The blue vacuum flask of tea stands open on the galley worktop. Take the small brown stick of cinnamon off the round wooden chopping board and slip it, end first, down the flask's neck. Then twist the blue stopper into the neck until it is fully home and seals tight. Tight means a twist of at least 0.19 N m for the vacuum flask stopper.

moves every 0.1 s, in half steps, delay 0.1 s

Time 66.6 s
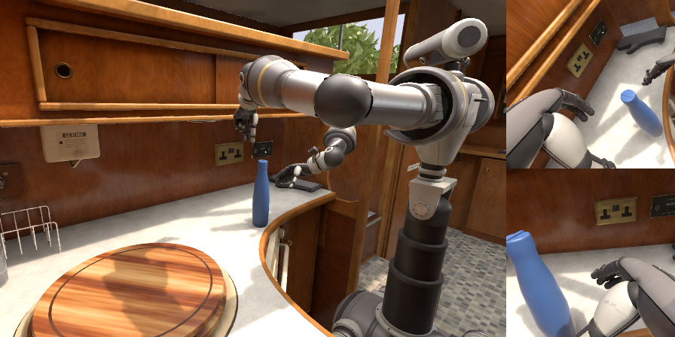C514 R532575499434567467455500589081t512490603i518590604m503589605r489590602l477587586e611510548 L500531468503600499524498403062t513498604i520423605m505423605r492466556l483467550e540500379

hold
hold
hold
hold
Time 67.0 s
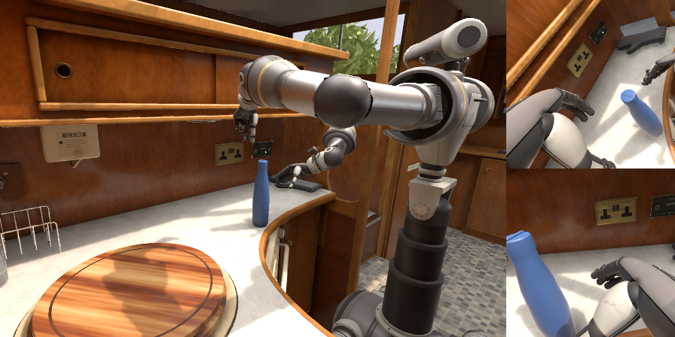C514 R531575499434567466455500589081t512490603i518590604m503589605r489590602l477587586e611510548 L500531468503600499524498403062t513498604i520423605m505423605r492466556l483467550e540500379

hold
hold
hold
hold
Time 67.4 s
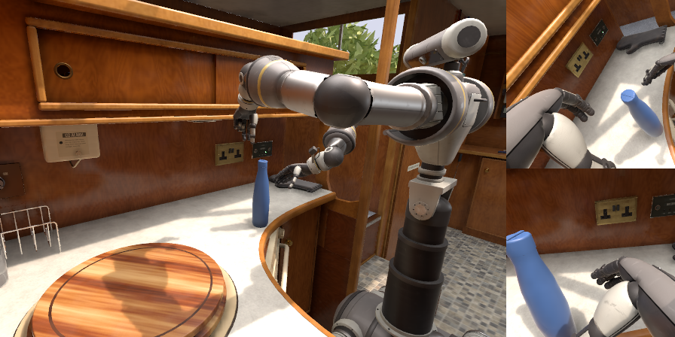C514 R531575499434567466455500589081t512490603i518590604m503589605r489590602l477587586e611510548 L500531467503600499524498403062t513498604i520423605m505423605r492466556l483467550e540500379

hold
hold
hold
hold
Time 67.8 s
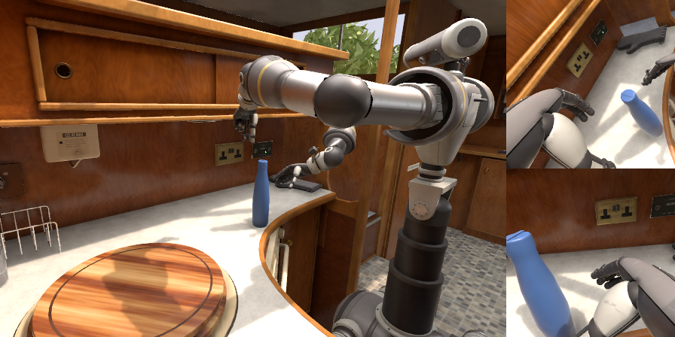C514 R531575499434567466455500589081t512490603i518590604m503589605r489590602l477587586e611510548 L500531467503600499524498403062t513498604i520423605m505423605r492466556l483467550e540500379

hold
hold
hold
hold
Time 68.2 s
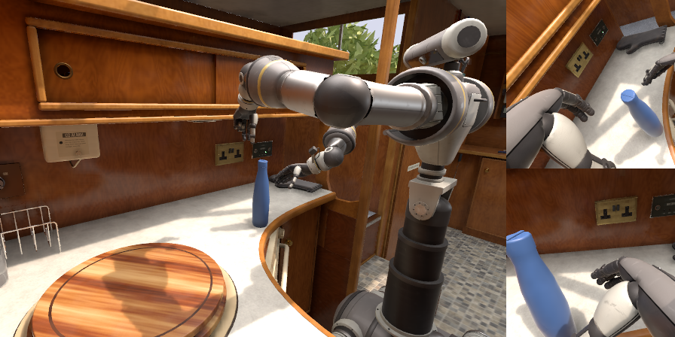C514 R531575499434567466455500589081t512490603i518590604m503589605r489590602l477587586e611510548 L500531467503600499524498403062t513498604i520423605m505423605r492466556l483467550e540500379

done
